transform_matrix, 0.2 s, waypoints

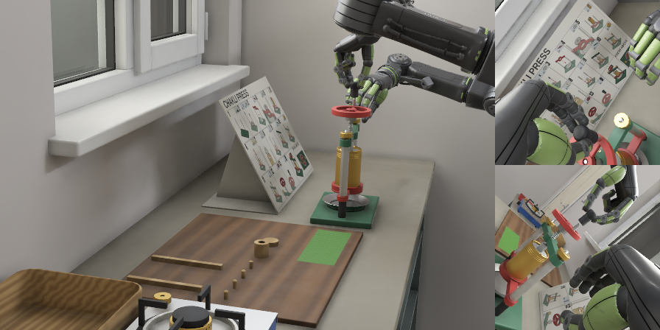R 554 -134 207, 11 59 -80, -15 80 58, 30, tips 15 25 124, 21 69 125, 4 70 125, -12 70 122, -28 72 109. L 502 16 310, -3 -1 -100, -99 10 3, 14, tips 15 -33 124, 24 -62 125, 6 -61 125, -11 -43 56, -22 -42 51. Base. Camera -394 1657 588, 57 -78 -25, -80 -60 2
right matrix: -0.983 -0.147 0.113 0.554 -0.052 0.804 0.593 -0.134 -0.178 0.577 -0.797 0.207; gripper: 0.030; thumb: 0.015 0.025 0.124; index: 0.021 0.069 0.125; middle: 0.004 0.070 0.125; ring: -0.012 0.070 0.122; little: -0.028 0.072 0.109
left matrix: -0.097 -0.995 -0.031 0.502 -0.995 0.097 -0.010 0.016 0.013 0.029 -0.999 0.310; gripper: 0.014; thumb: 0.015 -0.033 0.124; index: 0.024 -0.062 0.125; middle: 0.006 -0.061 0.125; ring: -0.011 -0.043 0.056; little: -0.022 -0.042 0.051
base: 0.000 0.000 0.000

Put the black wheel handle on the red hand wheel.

right matrix: -0.983 -0.147 0.113 0.554 -0.052 0.803 0.593 -0.133 -0.178 0.577 -0.797 0.207; index: 0.021 0.070 0.125
left matrix: -0.097 -0.995 -0.036 0.501 -0.995 0.098 -0.010 0.015 0.014 0.035 -0.999 0.305; gripper: 0.001; thumb: 0.016 -0.044 0.121; index: 0.023 -0.057 0.123; middle: 0.006 -0.053 0.122; little: -0.021 -0.041 0.052
